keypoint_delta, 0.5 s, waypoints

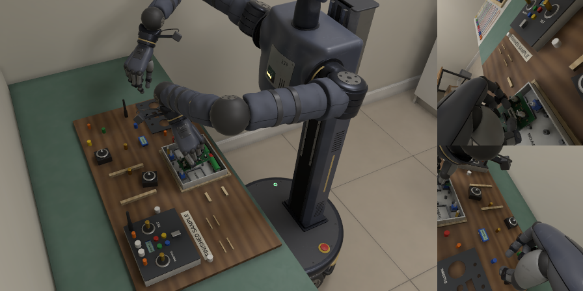R -238 854 1160, 0 100 -1, -47 0 -88, 8, tips 15 31 124, 16 62 126, 6 44 74, -10 40 66, -21 39 59. L -78 951 914, 18 98 7, -43 1 91, 8, tips 18 -31 107, 18 -62 108, 6 -45 62, -10 -43 56, -22 -42 51. Base. Camera 1018, 1 69 72, 100 -1 0

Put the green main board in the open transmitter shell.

R500500500502500503498500495t500500500i500500500m500500500r500500500l500500500 L478519529500499496495500510t500495497i501506497m500500500r500500500l501501500 B500500500
